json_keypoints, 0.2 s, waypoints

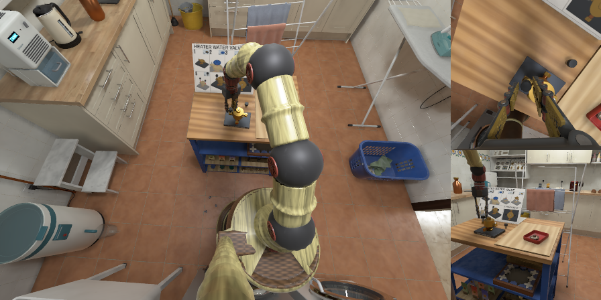R 692 159 120, 0 0 -100, 47 -88 0, 34. Camera 41 194 956, 41 0 -91, 0 -100 0
{"arm": {"points": [691.4, 159.4, 240.2, 679.0, 182.9, 120.2, 704.3, 135.5, 120.3]}}

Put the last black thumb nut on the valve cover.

{"arm": {"points": [691.7, 159.5, 260.3, 674.2, 179.5, 140.2, 709.5, 138.9, 140.4]}}
